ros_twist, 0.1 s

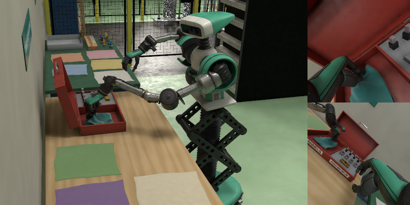R 418 -292 199, 24 4 -97, 96 17 24, 36, tips 15 21 124, 24 72 125, 6 73 125, -10 40 66, -21 39 60. L 689 13 63, 0 -1 -100, -100 1 0, 0, tips 14 -40 125, 24 -50 126, 7 -51 126, -10 -43 56, -22 -42 51. Base. Camera 859 1841 951, -25 -88 -41, -96 26 2

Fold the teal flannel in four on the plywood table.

right_twist: {linear: {x: 0.000, y: 0.000, z: 0.000}, angular: {x: 0.00, y: 0.00, z: 0.00}}
right_gripper: {position: 0.036}
right_thumb: {thumb_x: 0.000, thumb_y: 0.000, thumb_z: 0.000}
right_index: {index_x: 0.000, index_y: 0.000, index_z: 0.000}
right_middle: {middle_x: 0.000, middle_y: 0.000, middle_z: 0.000}
right_ring: {ring_x: 0.000, ring_y: 0.000, ring_z: 0.000}
right_little: {little_x: 0.000, little_y: 0.000, little_z: 0.000}
left_twist: {linear: {x: -0.087, y: -0.003, z: 0.088}, angular: {x: 0.00, y: 0.00, z: 0.00}}
left_gripper: {position: 0.000}
left_thumb: {thumb_x: 0.000, thumb_y: 0.000, thumb_z: 0.000}
left_index: {index_x: 0.000, index_y: 0.000, index_z: 0.000}
left_middle: {middle_x: 0.000, middle_y: 0.000, middle_z: 0.000}
left_ring: {ring_x: 0.000, ring_y: 0.000, ring_z: 0.000}
left_little: {little_x: 0.000, little_y: 0.000, little_z: 0.000}
cmd_vel: {linear: {x: 0.000, y: 0.000}, angular: {z: 0.00}}
